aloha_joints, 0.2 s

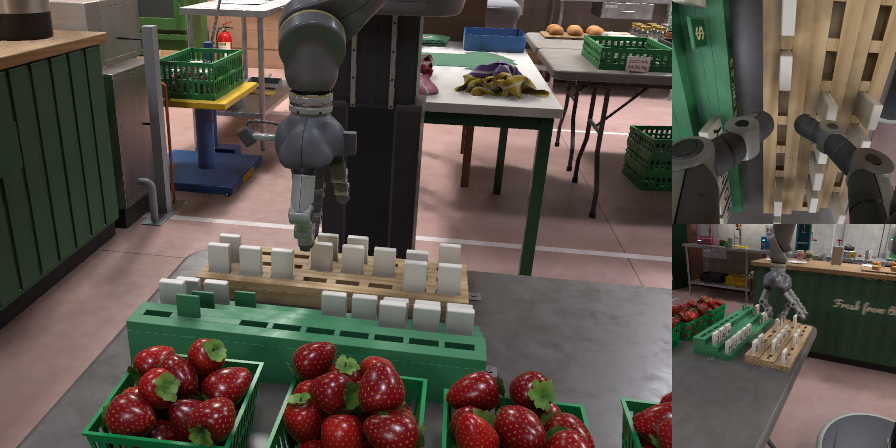R joints -43 74 -50 110 72 55 104, 545 1 114, 1 -1 -100, -100 -3 -1, 18, tips 0 -21 176, 30 122 159, 0 20 179, -30 125 157. Torso joints 925. Base. Camera 1423 217 500, -91 -18 -38, -20 98 2
[-0.747, 1.293, -0.877, 1.913, 1.254, 0.961, 1.809, 0.12, 0.000, -0.021, 0.176, 0.030, 0.122, 0.159, 0.000, 0.020, 0.179, -0.030, 0.125, 0.157, 0.925, 0.000, 0.000, 0.000]

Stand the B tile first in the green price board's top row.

[-0.838, 1.280, -0.849, 1.999, 1.330, 0.935, 1.806, 0.12, 0.000, -0.021, 0.176, 0.030, 0.126, 0.156, 0.000, 0.020, 0.179, -0.030, 0.126, 0.157, 0.925, 0.000, 0.000, 0.000]
